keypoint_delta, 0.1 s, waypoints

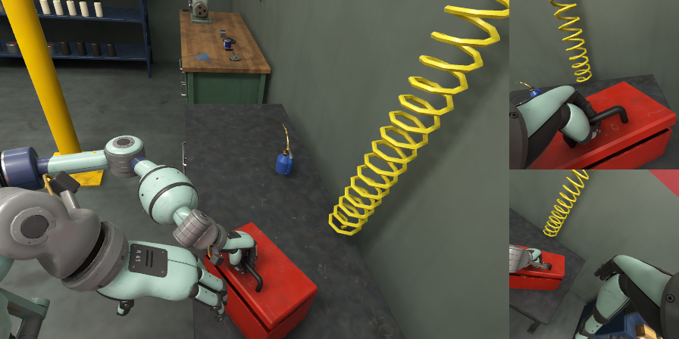R -69 405 197, 0 100 0, 98 0 19, 96, tips 15 -12 123, 21 106 124, 4 106 125, -13 107 122. L 50 706 439, 20 96 -18, -76 4 -65, 0, tips 15 -42 123, 21 -54 125, 4 -53 124, -13 -52 122. Camera 1808, 7 64 76, 99 -10 0

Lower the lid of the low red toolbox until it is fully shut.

R500500500499501499499501499 L496511498494500498501500504t500504502i500498501m500497501r500497500
